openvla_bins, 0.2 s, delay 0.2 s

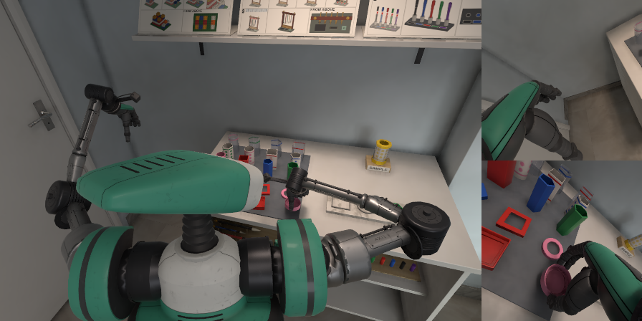R 197 154 1016, 5 81 59, 30 -58 76, 52, tips 15 12 124, 24 79 125, 6 79 125, -10 40 61, -21 39 55. L -416 -114 1034, 5 81 59, 1 59 -81, 96, tips 15 12 123, 21 -106 124, 4 -106 125, -13 -107 122, -28 -104 102. Base. Camera 784, -5 -81 -59

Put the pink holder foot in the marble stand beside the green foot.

167 125 125 128 129 129 98 128 128 128 128 128 128 128 128 128 128 129 126 128 128 127 128 128 128 128 128 128 255 128 128 128 128 128 128 128 128 128 128 128 128 128 128 128 128 128 128
